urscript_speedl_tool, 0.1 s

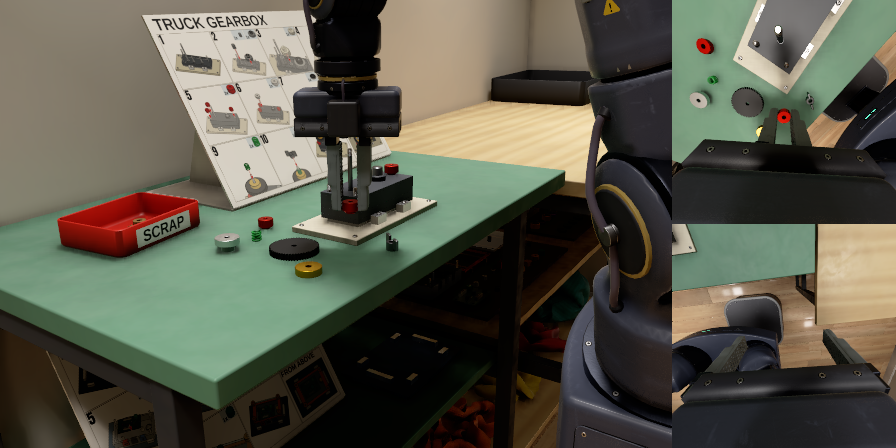R 383 45 946, 0 100 0, 62 0 78, 110. L 10 200 711, 0 100 0, 99 0 -15, 17. Camera 263, -1 31 95, 100 3 0

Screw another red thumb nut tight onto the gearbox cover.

speedl(in_tool([0.000, 0.000, 0.000, 0.00, 0.00, 0.00]), a=5) # right
rq_move(0) # right
speedl(in_tool([0.160, -0.007, -0.070, 0.00, 0.00, 0.00]), a=5) # left
rq_move(230) # left
